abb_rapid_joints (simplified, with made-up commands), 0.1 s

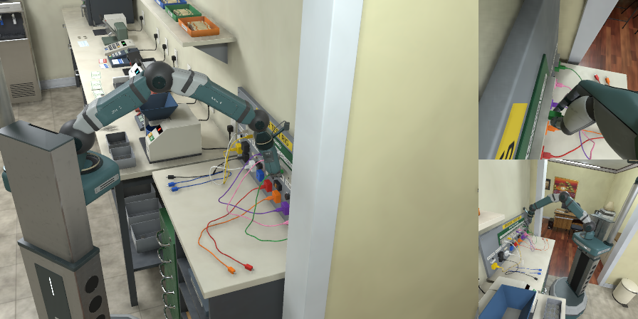R joints 53 49 74 40 106, 489 -531 1062, 69 4 -72, -64 -43 -64, 0, tips 11 40 123, 15 61 126, 6 45 63. Torso joints 769. Base. Camera -945 -1195 2007, 75 44 -50, 50 -86 0
MoveAbsJ [53.3,49.2,74.5,40.4,105.7], v10, fine, tool0;
g_MoveTo 0.0;
Set_thumb [10.8,39.5,122.6];
Set_index [15.3,61.1,125.9];
Set_middle [6.4,44.6,63.2];
Set_torso [768.9];
Set_base [0.0,0.0,0.0];

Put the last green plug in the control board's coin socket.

MoveAbsJ [52.9,50.3,72.3,41.2,106.4], v100, fine, tool0;
g_MoveTo 0.3;
Set_thumb [18.3,65.2,110.8];
Set_index [21.4,28.9,109.9];
Set_middle [6.3,44.7,63.2];
